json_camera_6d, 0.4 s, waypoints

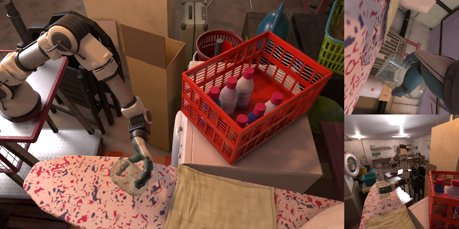R -141 212 874, -56 73 -40, 79 31 -53, 76, tips 16 0 124, 21 91 125, 4 92 125, -12 94 121. Camera 930, -1 -60 -80
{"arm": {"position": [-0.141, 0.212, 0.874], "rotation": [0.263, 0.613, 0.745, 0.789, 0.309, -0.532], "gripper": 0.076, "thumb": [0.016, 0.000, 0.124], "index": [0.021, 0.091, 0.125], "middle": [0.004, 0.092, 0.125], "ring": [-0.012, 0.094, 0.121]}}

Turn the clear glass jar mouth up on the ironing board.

{"arm": {"position": [-0.141, 0.219, 0.886], "rotation": [0.028, 0.645, 0.764, 0.824, 0.418, -0.383], "gripper": 0.062, "thumb": [0.015, 0.039, 0.120], "index": [0.020, 0.070, 0.124], "middle": [0.005, 0.081, 0.124], "ring": [-0.012, 0.087, 0.122]}}
